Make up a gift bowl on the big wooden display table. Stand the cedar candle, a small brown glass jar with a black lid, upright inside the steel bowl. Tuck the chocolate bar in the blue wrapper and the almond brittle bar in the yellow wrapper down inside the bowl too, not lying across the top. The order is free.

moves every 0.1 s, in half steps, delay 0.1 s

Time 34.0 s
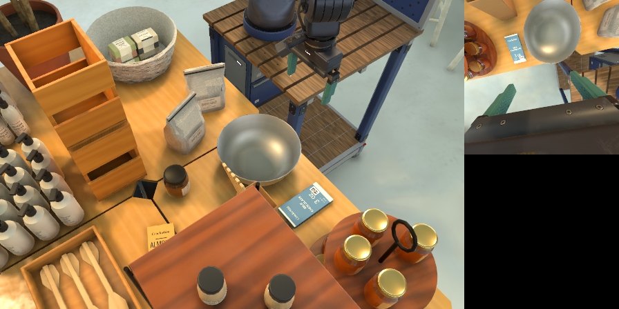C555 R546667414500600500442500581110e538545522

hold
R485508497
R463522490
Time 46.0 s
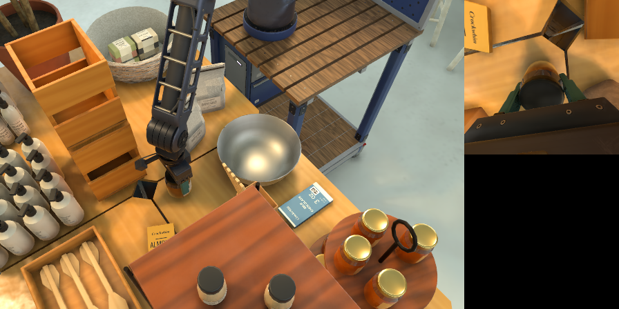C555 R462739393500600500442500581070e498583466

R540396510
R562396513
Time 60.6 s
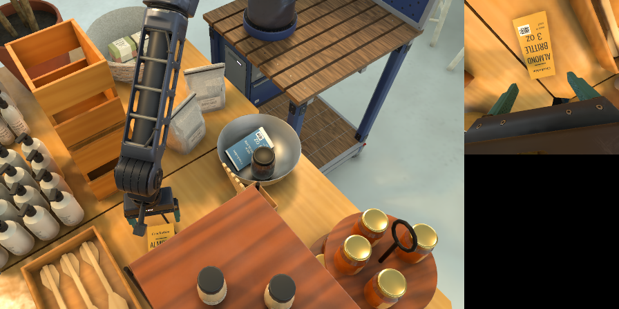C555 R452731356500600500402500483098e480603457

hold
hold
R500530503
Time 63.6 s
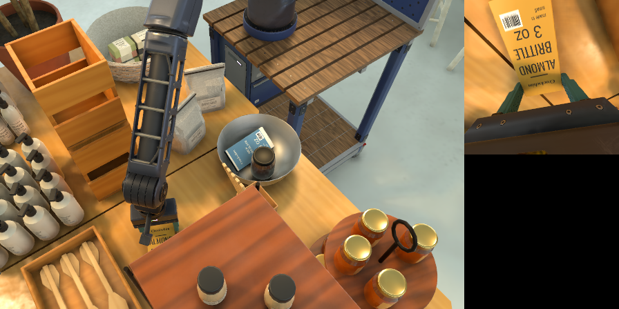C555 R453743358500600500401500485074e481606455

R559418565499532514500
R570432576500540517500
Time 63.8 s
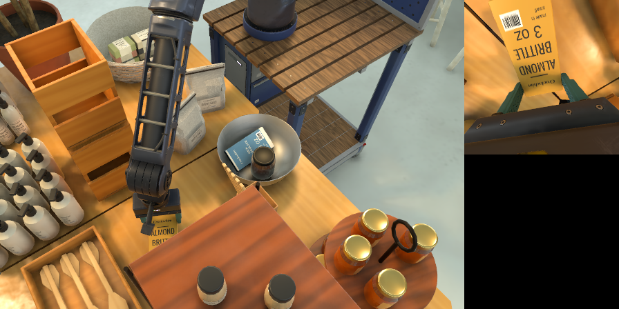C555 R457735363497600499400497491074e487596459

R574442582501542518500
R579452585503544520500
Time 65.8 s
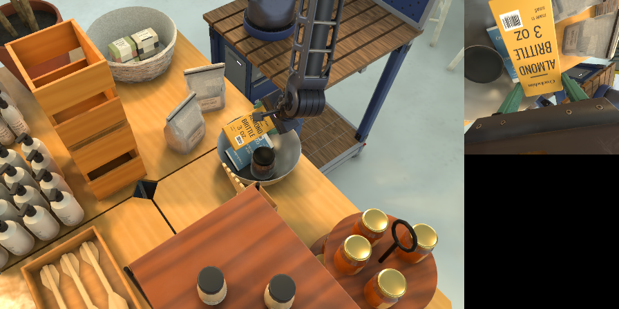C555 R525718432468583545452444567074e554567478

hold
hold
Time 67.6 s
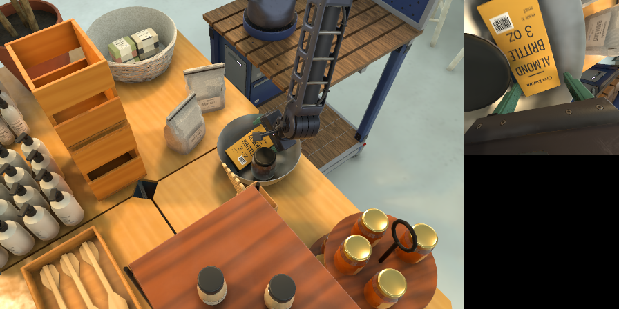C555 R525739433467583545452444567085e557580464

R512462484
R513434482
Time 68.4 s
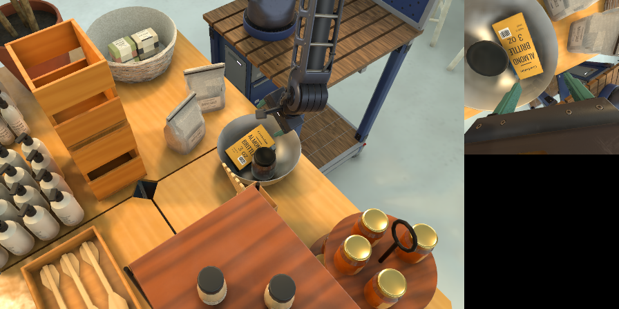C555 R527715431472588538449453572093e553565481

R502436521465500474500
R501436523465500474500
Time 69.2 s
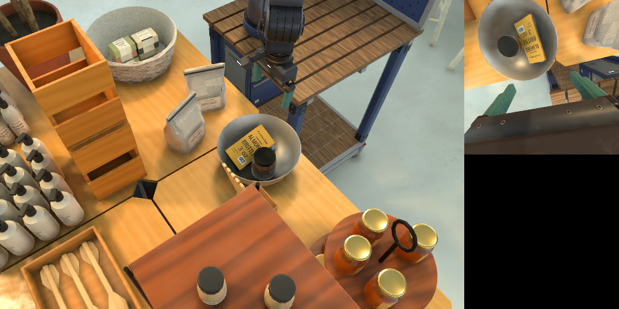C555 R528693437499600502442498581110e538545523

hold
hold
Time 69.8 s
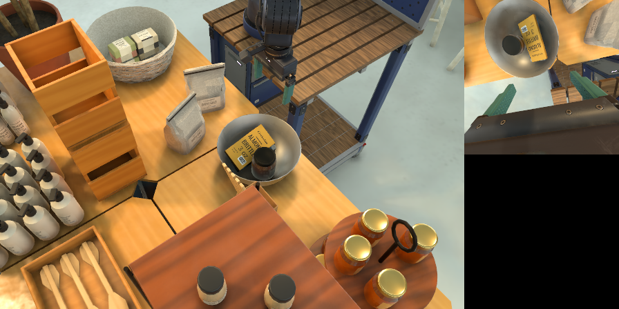C555 R528691437500600500442500581110e537544525

hold
hold
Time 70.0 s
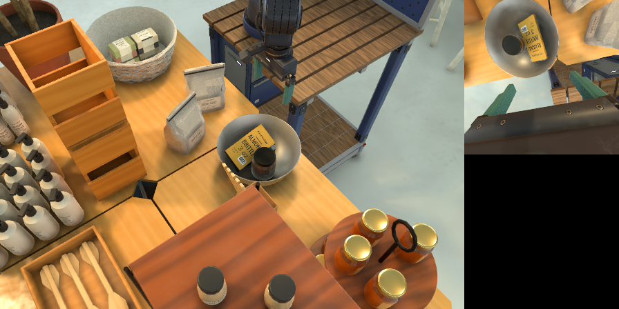C555 R528691437499600500442500581110e537544525

hold
hold
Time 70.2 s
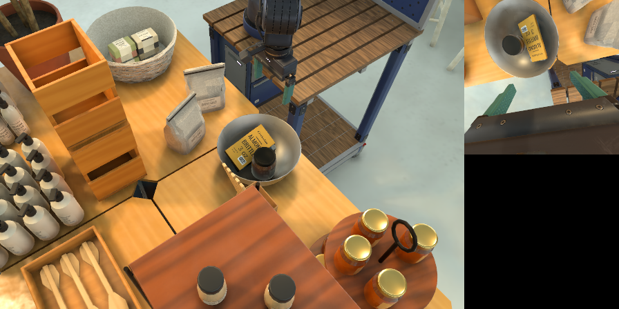C555 R528691437499600500442500581110e537544525

done
